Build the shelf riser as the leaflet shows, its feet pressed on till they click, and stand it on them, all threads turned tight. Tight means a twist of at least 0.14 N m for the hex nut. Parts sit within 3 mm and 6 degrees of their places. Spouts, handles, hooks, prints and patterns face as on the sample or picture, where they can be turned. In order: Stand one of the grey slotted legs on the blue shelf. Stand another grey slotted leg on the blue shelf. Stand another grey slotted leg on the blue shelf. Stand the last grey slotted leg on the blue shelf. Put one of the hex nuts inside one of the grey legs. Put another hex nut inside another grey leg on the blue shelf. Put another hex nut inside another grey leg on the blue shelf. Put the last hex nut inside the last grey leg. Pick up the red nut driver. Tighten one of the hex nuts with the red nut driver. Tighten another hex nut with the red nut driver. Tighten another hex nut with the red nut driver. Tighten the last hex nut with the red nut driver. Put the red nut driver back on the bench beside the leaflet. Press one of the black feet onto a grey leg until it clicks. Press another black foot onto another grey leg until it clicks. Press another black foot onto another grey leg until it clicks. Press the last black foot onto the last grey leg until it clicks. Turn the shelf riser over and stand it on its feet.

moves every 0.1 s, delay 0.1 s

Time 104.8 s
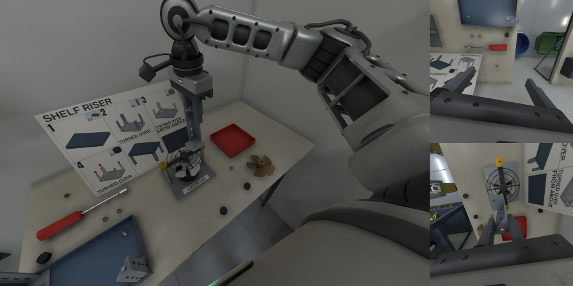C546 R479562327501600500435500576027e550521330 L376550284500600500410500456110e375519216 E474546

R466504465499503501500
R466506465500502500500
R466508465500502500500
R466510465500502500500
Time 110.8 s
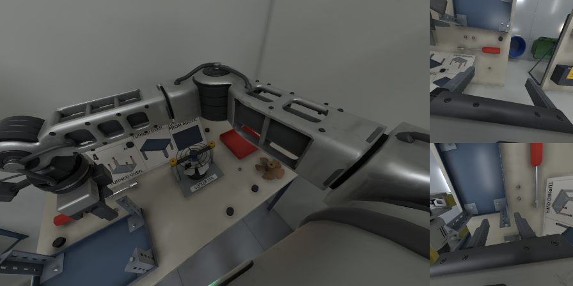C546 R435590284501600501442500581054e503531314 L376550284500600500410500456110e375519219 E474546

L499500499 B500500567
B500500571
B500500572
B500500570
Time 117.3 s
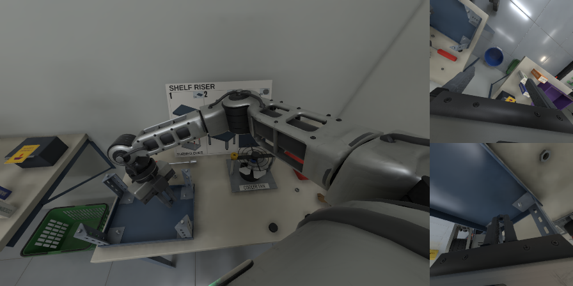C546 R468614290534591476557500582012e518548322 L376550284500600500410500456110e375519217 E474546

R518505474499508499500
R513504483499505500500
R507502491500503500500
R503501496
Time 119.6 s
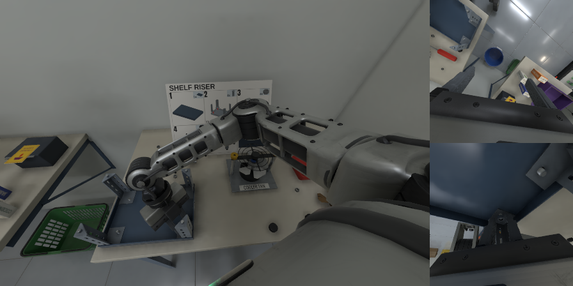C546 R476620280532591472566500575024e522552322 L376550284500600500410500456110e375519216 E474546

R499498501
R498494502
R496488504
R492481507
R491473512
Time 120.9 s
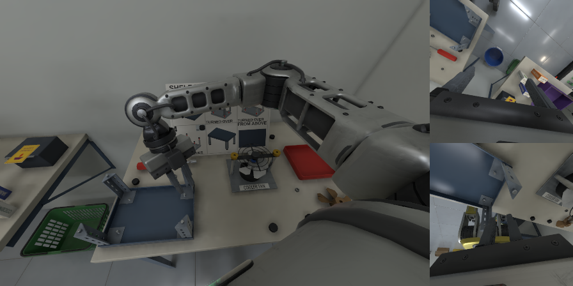C546 R484586298526592471576499565024e544533331 L376550284500600500410500456110e375519216 E474546

R542484518501516501500
R543488517501516500500
R545491516501516500500
R546495515500516500500
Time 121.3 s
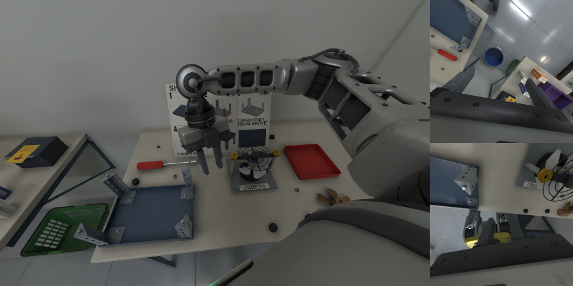C546 R503579306516593467590500543030e570530328 L376550284500600500410500456110e375519216 E474546

R547498513500516500500
R547501512500516500500
R547503511499516500500
R548506510499516500500
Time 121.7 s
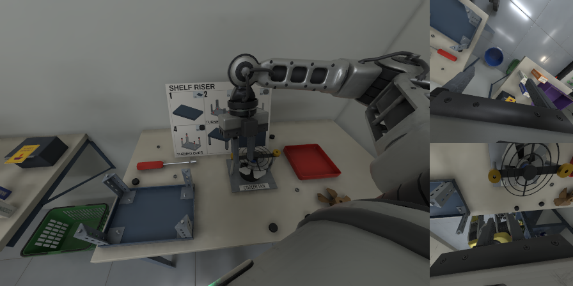C546 R524579312507593464598501520030e594530315 L376550284500600500410500456110e375519216 E474546

R548510508499516500500
R547513507499516500500
R545516505498516500500
R544519503497515499500
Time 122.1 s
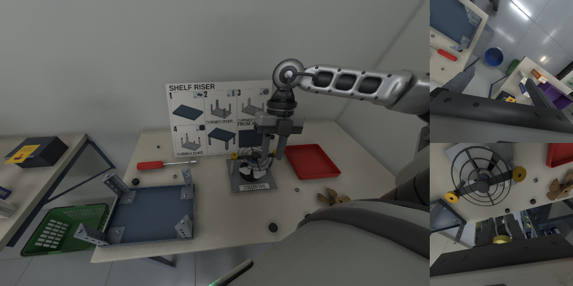C546 R548585315495592461600501491030e611530297 L376550284500600500410500456110e375519216 E474546

R543523502498514499500
R540527499498512499500
R536532495498509500500
R532535493499505500500e508499482
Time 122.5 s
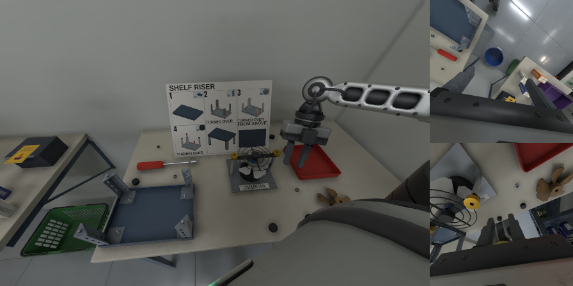C546 R566597314488591459596500473030e617529284 L376550284500600500410500456110e375519216 E474546

R526536491e506501488
R518531491
R511523493
R506514496
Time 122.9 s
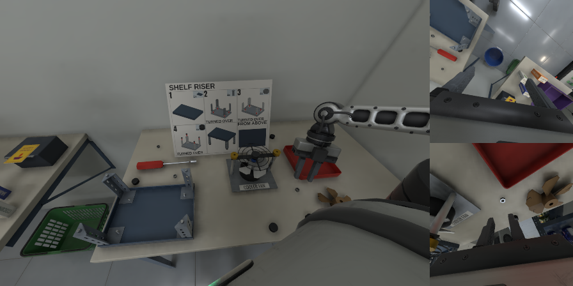C546 R574610311488590459596500472030e619528280 L376549284500600500410500456110e375519217 E474546

hold
hold
R499500500500501500500
hold
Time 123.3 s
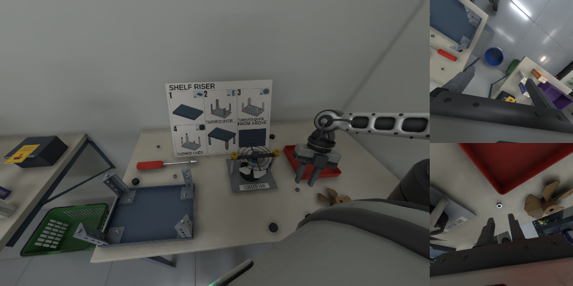C546 R575611310488591459596500471030e619528281 L376549284500600500410500456110e375519217 E474546

hold
R500503499500502500500
R500508499500504500500
R499514499500507500500
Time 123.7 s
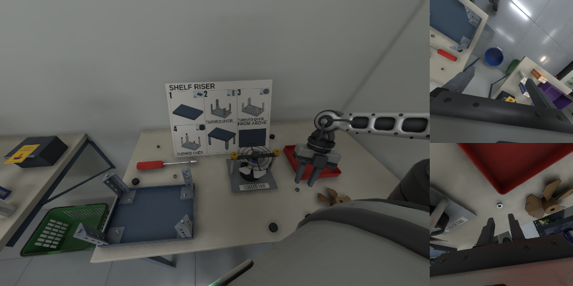C546 R575613310486591460595500468030e619528281 L376549284500600500410500456110e375519217 E474546

R498518498500510500500
R499518498500509500500
R499516498501507500500
R499512499
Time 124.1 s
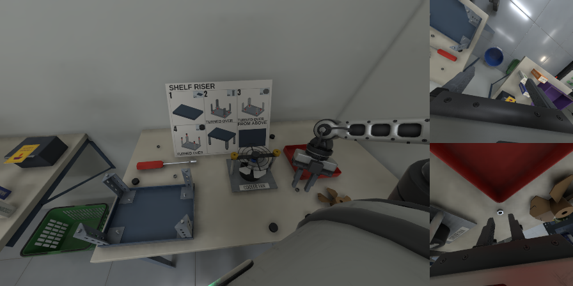C546 R574621309481591462590500456030e618529282 L376549284500600500410500456110e375519217 E474546

R500507500500501500500
R500503500
R500501500
R500501500500500500470
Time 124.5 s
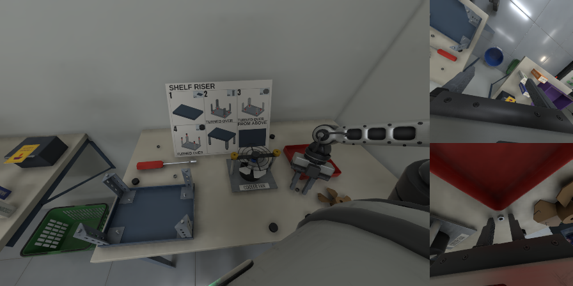C546 R574623309481591462589500455030e618529283 L376549284500600500410500456110e375519217 E474546

hold
hold
hold
hold
hold
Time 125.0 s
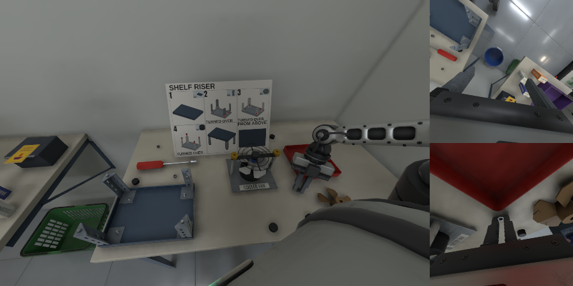C546 R574623309481591462589500455012e618529283 L376549284500600500410500456110e375519217 E474546

R499497500
R499491500
R497479499
R493469498
R487463497
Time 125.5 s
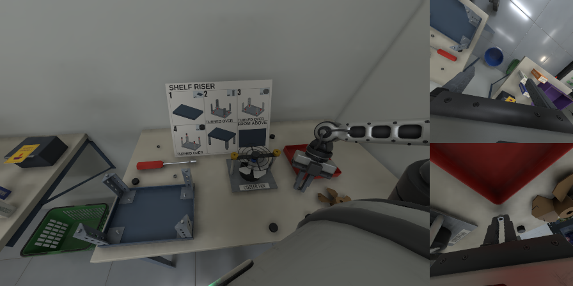C546 R573614309481591463589500455012e619527279 L376549284500600500410500456110e375519217 E474546

R479460496e504501490
R471463494
R466467492
R461472491499501500500
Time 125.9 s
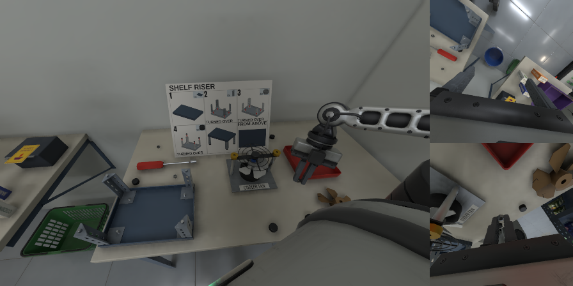C546 R563600307481591463589500455012e620528278 L376549284500600500410500456110e375519217 E474546

R458477491
R456481490500501500500
R454483490
R453485490500501501500
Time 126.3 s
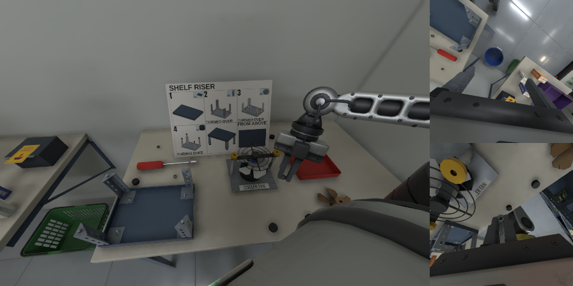C546 R544590303481591463589499454012e615530289 L376550284500600500410500456110e375519216 E474546

R453488490500502501500
R453490489
R453492489e466500542
R452494490499502500500
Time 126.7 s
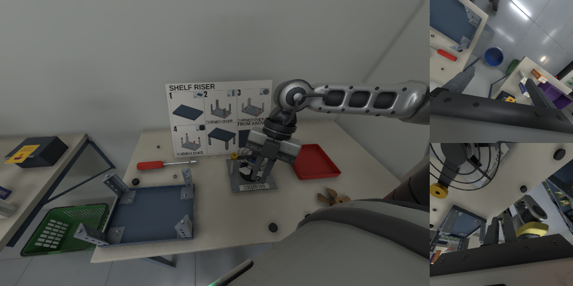C546 R523584298480591463588500453012e602531307 L376550284500600500410500456110e375519217 E474546

R452496490
R452498489500501501500
R452498489500501501500
R451500489500502501500
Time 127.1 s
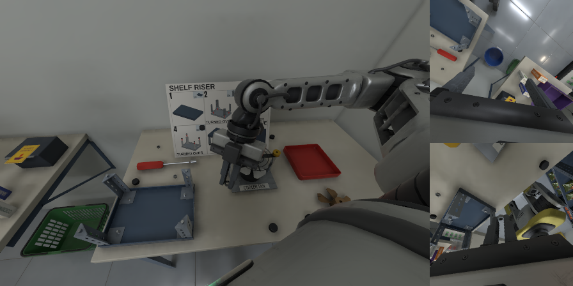C546 R499583292480591463587499451012e581532323 L376550284500600500410500456110e375519216 E474546

R451502490
R452503490e447500515
R453504489500501500500
R452507489
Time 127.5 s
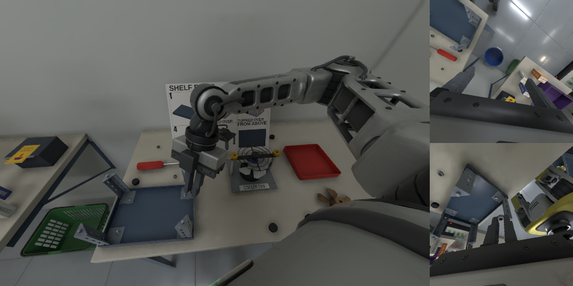C546 R477584288479591463586499449012e557533330 L376550284500600500410500456110e375519216 E474546

R452509490500502501500
R453510490
R454512490
R455516491501501500500
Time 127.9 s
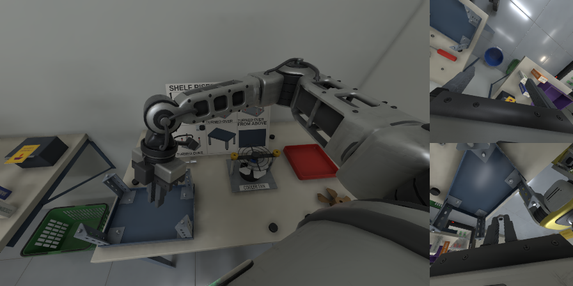C546 R456589283478591464585500448012e535536329 L376550284500600500410500456110e375519216 E474546

R456519491
R458523491500501501500
R460527492500501501500
R466531493
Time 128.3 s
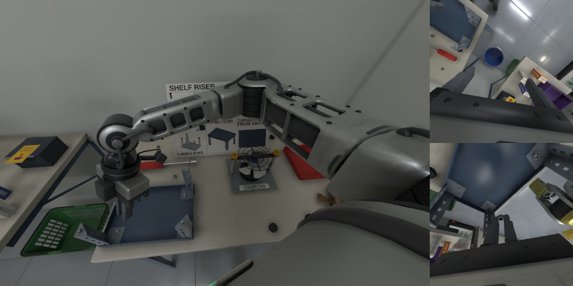C546 R437599279478591464585500447012e517542323 L376550284500600500410500456110e375519216 E474546

R472534495
R480533497
R487530498
R493522500
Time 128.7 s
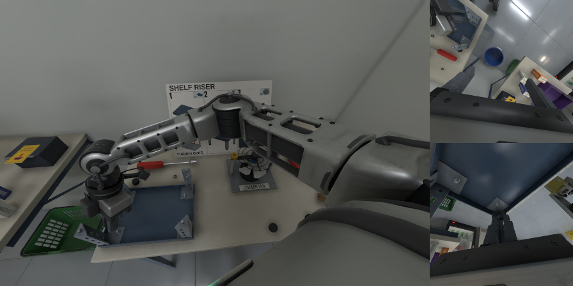C546 R428611277478591464585500447012e508550316 L376550284500600500410500456110e375519216 E474546

R498513501
R500506501
hold
hold
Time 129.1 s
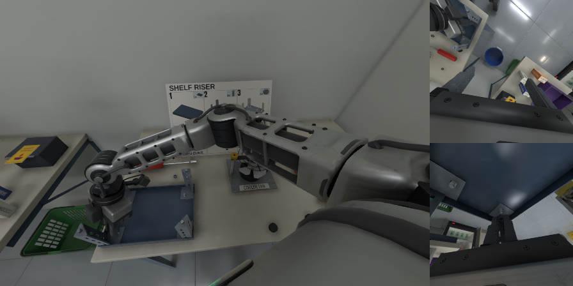C546 R427616277477591464585500447012e507551314 L376550284500600500410500456110e375519216 E474546

hold
R500501500
R501503500
R501506499
R501507500
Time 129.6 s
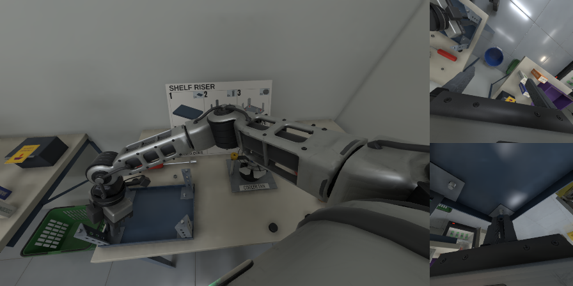C546 R427618276477591464585500447012e507552314 L376550284500600500410500456110e375519216 E474546

R500507500
R500506500
hold
R500504500
hold
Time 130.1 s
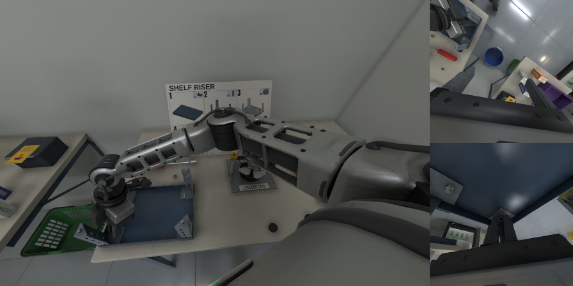C546 R427619277477590464585500447012e507553314 L376550284500600500410500456110e375519217 E474546

hold
R500501500
R501499500
R501498500
R501499501
hold
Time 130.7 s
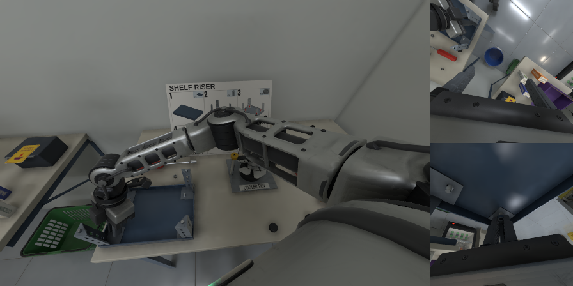C546 R427619277477591464585500447012e508553314 L376550284500600500410500456110e375519216 E474546

R500501500
R500503500
R500505500
hold
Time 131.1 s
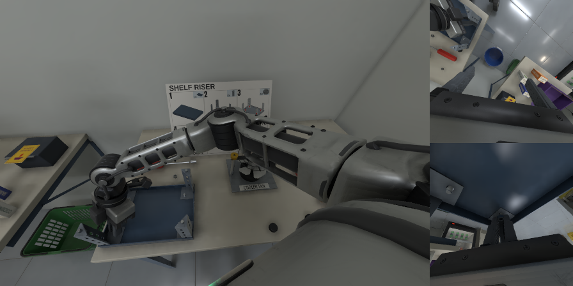C546 R427619277477591464585500447012e507553314 L376550284500600500410500456110e375519217 E474546

hold
hold
R500501500
R500499500
R499498499
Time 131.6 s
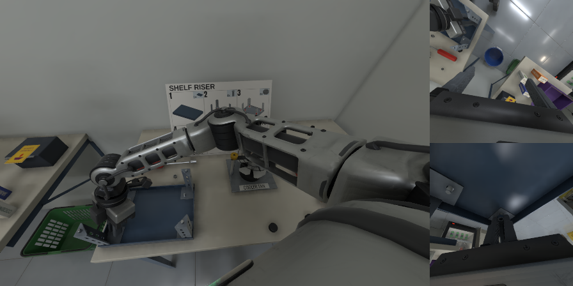C546 R427619277477591464585500447012e508553314 L376550284500600500410500456110e375519216 E474546

R498498498
R499500498
R500502499
R500504500
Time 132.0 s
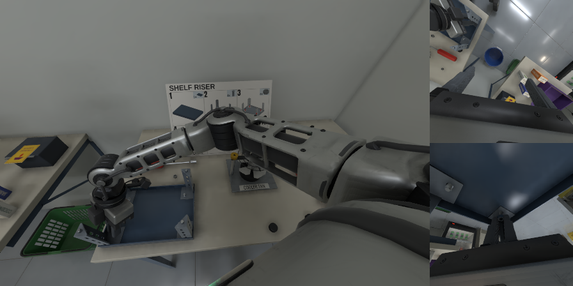C546 R427619276477591464585500447012e507553314 L376550284500600500410500456110e375519216 E474546

R500504500
R500504500
hold
hold
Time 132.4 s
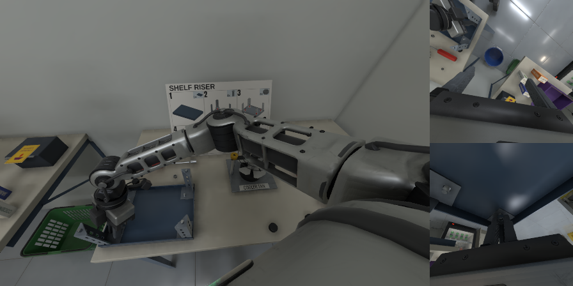C546 R427620276477591464585500447012e507554313 L376550284500600500410500456110e375519216 E474546

R499500500500500500512 L504504505501500500500
L508509512502501500460
L514516521503502501460
R500499501 L519522528504502502460
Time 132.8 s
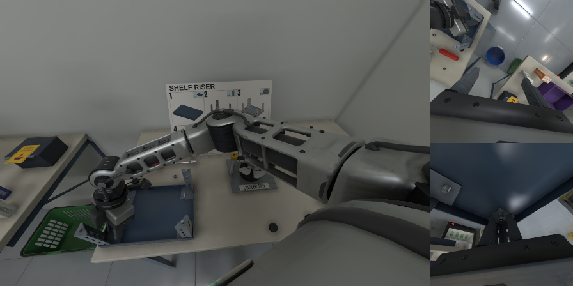C546 R427620276478591464585500447024e507554313 L381555291499600504409500458056e375521219 E474546

R501496502 L523525533505502501460
R502492503 L524526535505502501500
R505486506 L524527535505502502500
R508480510 L524527535505502502500
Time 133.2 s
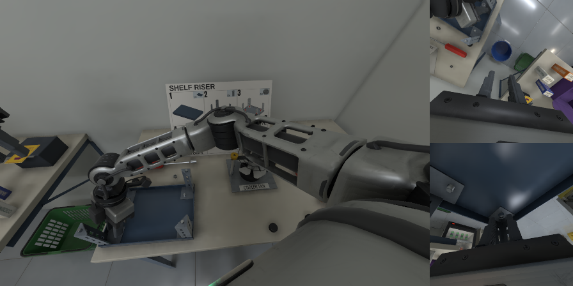C546 R428616278477591465585500447024e508552315 L391567306496599511408501461030e377524230 E474546

R513473513 L524527535506503501500e508507524
R519468513 L524526536506503501500
R524466514 L524526535506502502500
R529466515 L525527535505502502500
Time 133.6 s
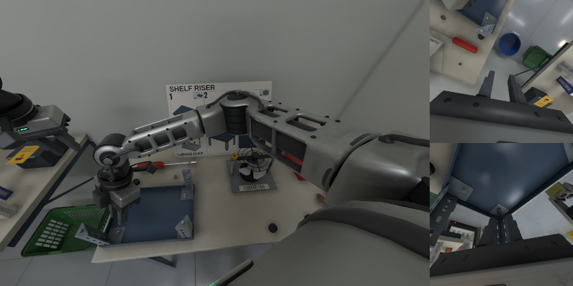C546 R436604284477591465584500446024e517544322 L401578320495598518407502464030e382529242 E474546

R533468516 L524526536505502502500
R535471517 L524526536506502502500
R538475518 L524526535506503502500
R539479519 L524527534506503502500e522512527
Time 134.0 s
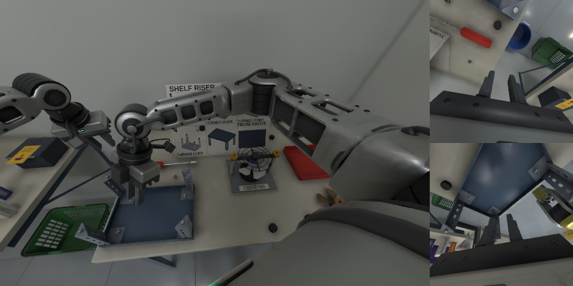C546 R454590292477591465584501446024e534537329 L413591338493596527405502468030e390535255 E474546

R541483520 L524526535506502502500e524510526
R542485520 L524526536505502502500
R543488521 L524526535505502502500
R544491521 L524526535506502503500
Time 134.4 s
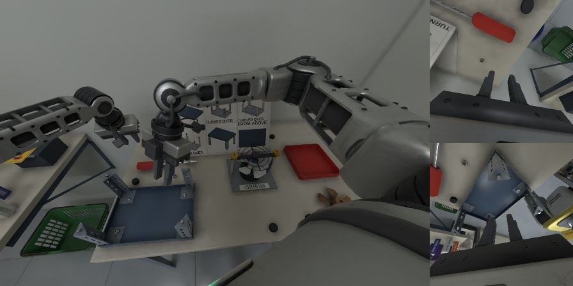C546 R470583300477591465584501446024e554533330 L423601352491594533404501471030e403540266 E474546

R544494521e546495493 L522524534506502503500
R544496521e544494490 L520522530505502502500
R544499521 L515517522
R544501521 L509511515502501501500
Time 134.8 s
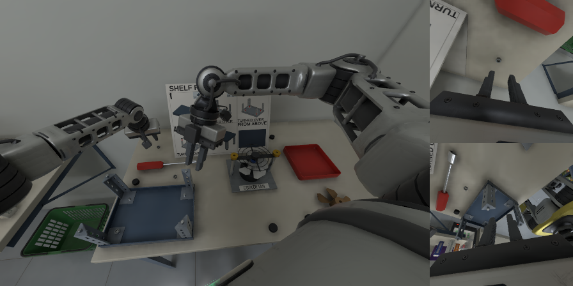C546 R492581311477591464585500447024e574532326 L432611365490591539404500474030e419546275 E474546

R542503520 L504504508
R537504518
R528505514 L499500500
R518504509
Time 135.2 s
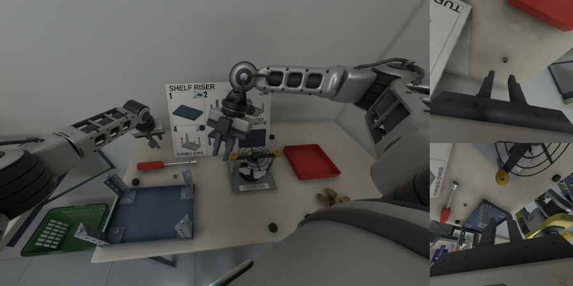C546 R507583318477591464585500447024e588533319 L433612367489591541403500474030e422547276 E474546

R509502504
hold
hold
hold
L500502500500502500500
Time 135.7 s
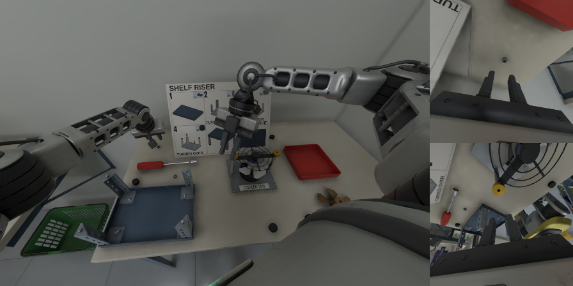C546 R508583318477591464585500447024e590533318 L433612367489591540403500474030e422547276 E474546

L500503500500506500500
L500506499500510500500
L500509499501513500500
L500512499501513500500
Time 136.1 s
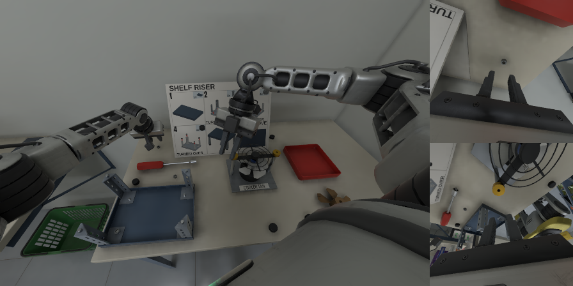C546 R508583318477591464585500447024e590533318 L433615366496590542400500491030e420549274 E474546

L500513499500512500500
L500515499500509500500
L500515500500505500500
L500512500
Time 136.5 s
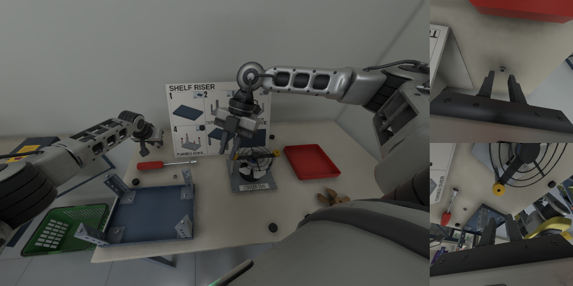C546 R508583318477591464585500447024e590533318 L433621366501591542400500502030e422553274 E474546

L501508500
L500504500500500500500
L500502500
hold
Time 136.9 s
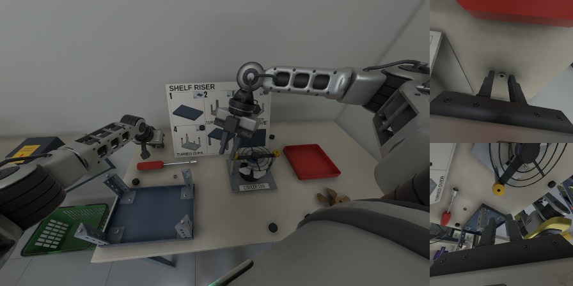C546 R508583318477591464585500447024e590533318 L433623366501591542400500502030e423554274 E474546

L500502500500500500470
hold
hold
hold
hold
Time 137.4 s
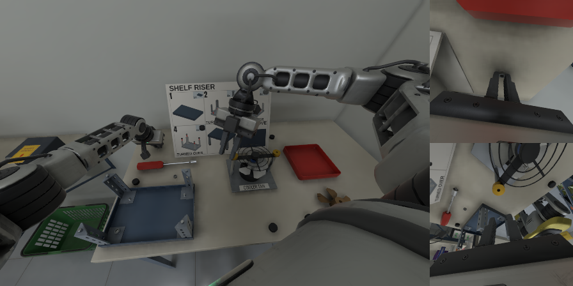C546 R508583318477591464585500447024e590533318 L433623366501591543400500502012e423554274 E474546

hold
L499498499
L500494497500499500500
L500487489499496500500
L501483478499494500500e467487489
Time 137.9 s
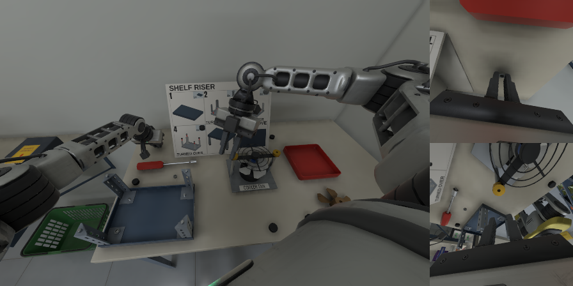C546 R508583318477591464585500447024e590533318 L433619362499591542400500498012e418553272 E474546

L501482467499491500500
L502483459498488499500
L502484455498487499500
L501485453498486500500
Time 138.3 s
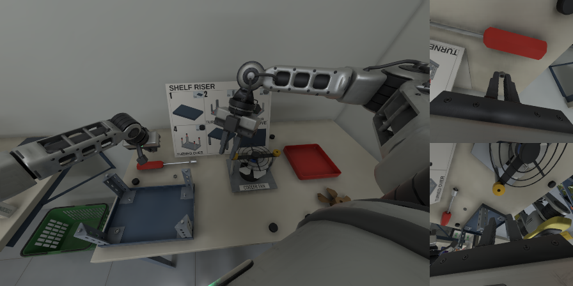C546 R508583318477591464585500447024e590533318 L434612347493591540401500483012e402547264 E474546

L501486453498486500500
L500487453499486500500e479491481
L499488452499486500500e481493481
L499490451499486500500e483496481
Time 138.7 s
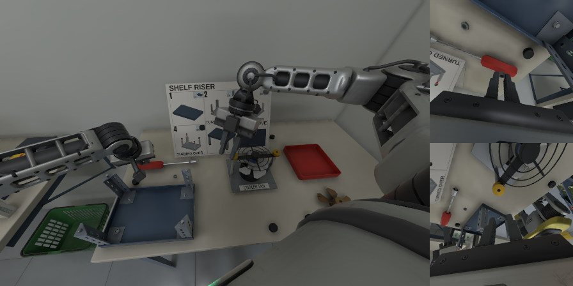C546 R508583318477591464585500447024e590532318 L434606323484592536408500460012e392544255 E474546

L498492452499486500500e485498481
L496495452499486500500e486498481
L494500454500486501500e487503480
L491506459500486501500e490507481
